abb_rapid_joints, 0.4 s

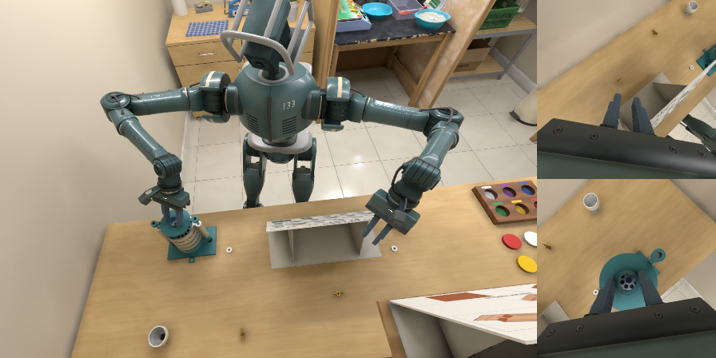R joints 115 62 -115 120 -107 75 75, 472 -286 221, 41 -12 -90, -26 -97 1, 41. L joints 108 74 -90 105 -78 76 -5, 486 326 319, 39 -29 -87, -60 -80 0, 20. Torso joints 414. Base. Camera 775 129 983, -55 -13 -83, -16 99 -6
T_ROB_R: MoveAbsJ [114.6,62.2,-114.9,120.4,-106.6,74.6,75.1], vmax, fine, tool0;
T_ROB_R: g_MoveTo 41.0;
T_ROB_L: MoveAbsJ [107.6,74.2,-90.2,104.7,-78.2,76.1,-4.8], vmax, fine, tool0;
T_ROB_L: g_MoveTo 20.2;
Set_torso [413.9];
Set_base [0.0,0.0,0.0];

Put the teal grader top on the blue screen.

T_ROB_R: MoveAbsJ [112.9,62.4,-115.5,120.8,-108.7,73.2,75.6], vmax, fine, tool0;
T_ROB_R: g_MoveTo 31.0;
Set_base [0.0,-0.1,0.0];
